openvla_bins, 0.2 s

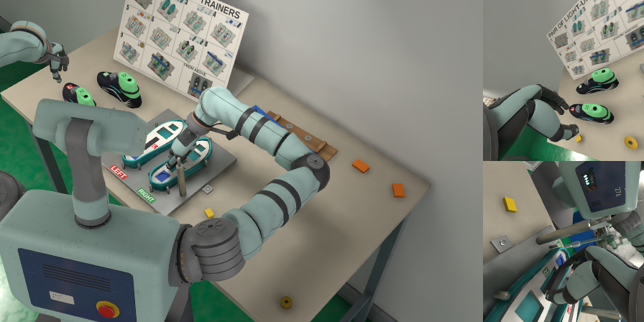R -164 -4 1473, -26 42 87, -69 55 -47, 31, tips 13 10 105, 12 71 105, 6 38 52. L -467 -227 1461, -1 64 77, -4 77 -64, 31, tips 13 -18 104, 18 -61 105, 3 -61 105. Base. Camera 1195, 1 -64 -77

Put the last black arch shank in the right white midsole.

129 132 134 130 131 128 52 127 128 128 129 127 128 128 128 128 128 128 128 128 128 128 97 128 128 128 128 128 128 128 128 128 128 128 128
